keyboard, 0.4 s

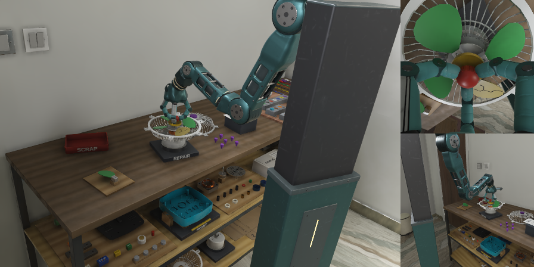R -63 571 1269, 0 100 1, 84 0 -54, 24, tips 0 -20 135, 18 11 136, -18 10 135. Base. Camera 1530, 3 44 90, 100 -7 0

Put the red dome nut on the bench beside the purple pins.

> d1 r2 q38 x15 middle 1 -1 0
